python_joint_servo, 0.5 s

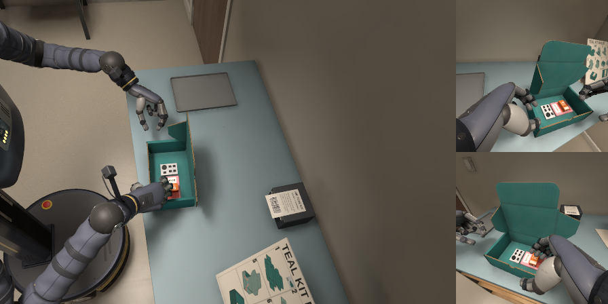R joints -2 33 -16 133 37 -64 50, 422 -106 975, 1 63 -78, 100 -1 0, 55, tips 15 12 124, 21 82 126, 4 82 126, -12 83 122, -28 85 110. L joints 8 36 -21 122 53 -56 46, 456 85 985, -8 -72 -69, -99 10 1, 22, tips 15 -28 125, 24 -65 126, 6 -65 126, -10 -40 66, -21 -39 59. Torso joints 779. Camera 429 -511 1873, 24 45 -86, 96 -25 14
right.servo_j([-0.036, 0.570, -0.276, 2.314, 0.640, -1.122, 0.879])
right.gripper.move(0.055)
right.move_thumb(0.015, 0.012, 0.124)
right.move_index(0.021, 0.082, 0.126)
right.move_middle(0.004, 0.082, 0.126)
right.move_ring(-0.012, 0.083, 0.122)
right.move_little(-0.028, 0.085, 0.110)
left.servo_j([0.132, 0.630, -0.367, 2.132, 0.920, -0.969, 0.796])
left.gripper.move(0.022)
left.move_thumb(0.015, -0.028, 0.125)
left.move_index(0.024, -0.065, 0.126)
left.move_middle(0.006, -0.065, 0.126)
left.move_ring(-0.010, -0.040, 0.066)
left.move_little(-0.021, -0.039, 0.059)
torso.move(0.779)

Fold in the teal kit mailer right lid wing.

right.servo_j([-0.033, 0.780, -0.041, 1.967, 1.435, -0.931, 0.392])
right.gripper.move(0.056)
right.move_index(0.020, 0.082, 0.126)
right.move_little(-0.028, 0.084, 0.110)
left.servo_j([0.191, 0.450, -0.565, 2.267, 0.478, -1.252, 0.994])
torso.move(0.777)
